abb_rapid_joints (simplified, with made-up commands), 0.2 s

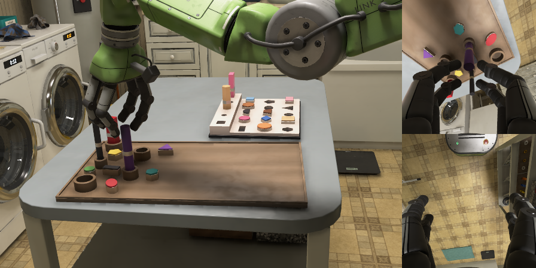R joints -29 -37 87 60 123 144 62, 388 -28 127, 0 0 -100, 0 100 0, 126, tips 18 -74 147, 18 74 147, -18 74 147, -18 -74 147. L joints 79 -13 67 57 45 -122 -62, 185 659 112, 10 20 -97, -90 44 0, 24, tips 19 20 147, 18 -20 147, -18 -21 147, -18 20 147. Torso joints 791. Base. Camera -523 235 401, 87 33 -37, 34 -94 -5
T_ROB_R: MoveAbsJ [-28.7,-36.7,87.2,60.5,122.9,144.2,61.5], v10, fine, tool0;
T_ROB_R: g_MoveTo 126.1;
T_ROB_R: Set_thumb [18.4,-73.8,146.7];
T_ROB_R: Set_index [18.4,73.6,146.7];
T_ROB_R: Set_middle [-18.4,73.6,146.7];
T_ROB_R: Set_ring [-18.4,-73.6,146.7];
T_ROB_L: MoveAbsJ [79.1,-12.9,66.7,57.0,45.3,-121.5,-62.4], v10, fine, tool0;
T_ROB_L: g_MoveTo 24.4;
T_ROB_L: Set_thumb [18.7,20.2,146.9];
T_ROB_L: Set_index [18.4,-20.2,146.7];
T_ROB_L: Set_middle [-18.4,-20.6,146.7];
T_ROB_L: Set_ring [-18.4,20.4,146.6];
Set_torso [791.3];
Set_base [0.0,0.0,0.0];

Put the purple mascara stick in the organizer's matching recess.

T_ROB_L: MoveAbsJ [79.1,-13.0,66.2,57.1,44.9,-120.9,-62.9], v20, fine, tool0;
T_ROB_L: g_MoveTo 24.3;
T_ROB_L: Set_thumb [18.7,19.7,146.4];
T_ROB_L: Set_index [18.4,-20.5,146.4];
T_ROB_L: Set_middle [-18.4,-20.5,146.5];
T_ROB_L: Set_ring [-18.4,20.2,146.7];
Set_base [0.0,0.1,0.0];
